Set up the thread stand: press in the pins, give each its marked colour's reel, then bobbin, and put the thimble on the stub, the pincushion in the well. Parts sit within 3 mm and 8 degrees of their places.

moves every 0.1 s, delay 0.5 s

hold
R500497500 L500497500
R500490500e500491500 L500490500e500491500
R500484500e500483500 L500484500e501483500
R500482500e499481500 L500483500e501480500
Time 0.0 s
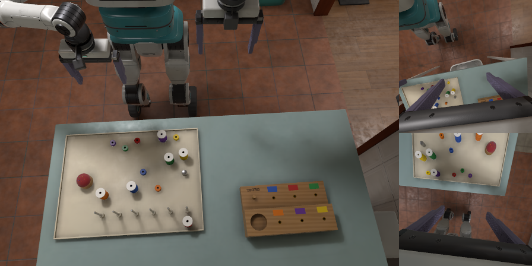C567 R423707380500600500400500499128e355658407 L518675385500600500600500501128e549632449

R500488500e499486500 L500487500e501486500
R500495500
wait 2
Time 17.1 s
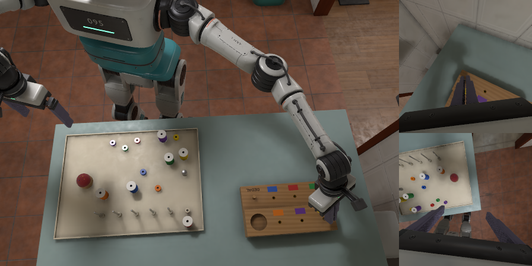C567 R390700344500600500403500525128e331650387 L598735276527590465421500438008e549679368

L500487500
L499475501500500500503
L498471501
L495474501
L480482501501501500500
L463489502
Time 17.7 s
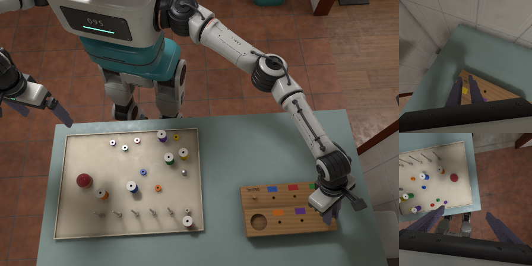C567 R390700343500600500403500525128e331650387 L599733276527590465421500439020e549678368

L452495503501502501500
L447499503502502501500
L444502503502502501500
L443504503502503502500
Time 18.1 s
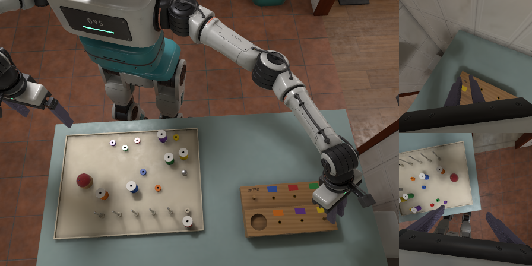C567 R390700343500600500403500525128e331650387 L594722277527590465421500439023e550675370

L443504503501503502500e500500499
L443504503501503502500e498499496
L444504504502503502500e495500492
L444504503e493501488
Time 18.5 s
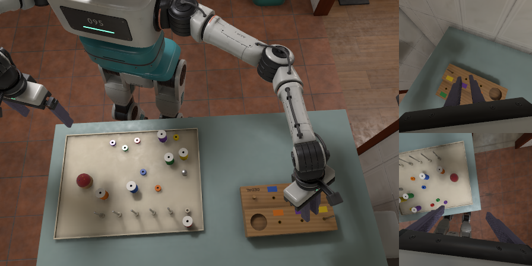C567 R390700343500600500403500525128e331650387 L572721278526590466419501441023e553676374

L444504503502502501500e490501486
L444504503502503501500e488501484
L444503503502503502500e486501482
L444503503502502502500e483501481
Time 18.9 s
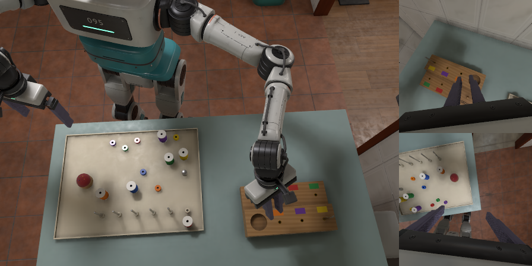C567 R390700344500600500403500525128e331650387 L544722280522591466417500445023e552676373

L444503503501502501500e481500479
L445504503501503501500
L445504503502503501500
L445505504502502501500
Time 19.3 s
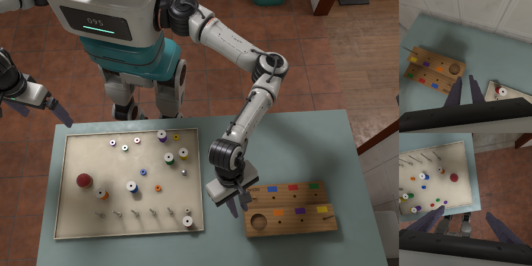C567 R390700344500600500403500525128e331650387 L523724281520592467415500448023e547677366

L447507503501502501500
L452509503501502501500
L467511502501502501500
L483511501
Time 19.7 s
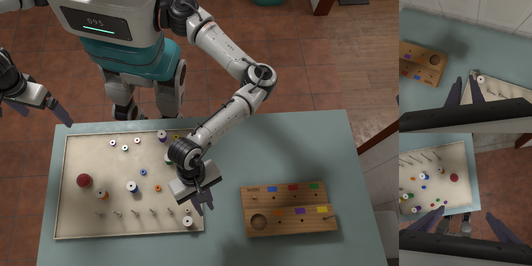C567 R390700344500600500403500525128e331650387 L499725282518593469413500451023e537677357

L494508500
hold
L500500500
hold
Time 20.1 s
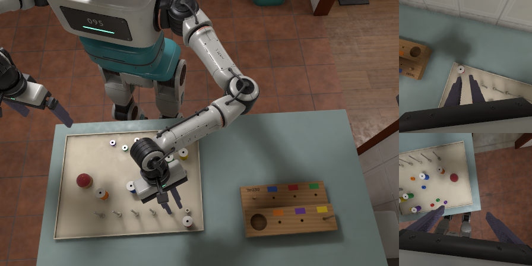C567 R390700343500600500403500525128e331650387 L479729284517594470412500453023e526679349

L500501500
L500508500
L500517499
L501522499e503504502
L501523500e503504502
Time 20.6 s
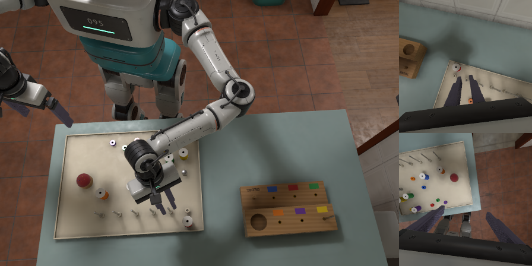C567 R390700344500600500403500525128e331650387 L477731284516594470411500453023e525680349

L500520500e502508502
L499517500
L499510500
hold
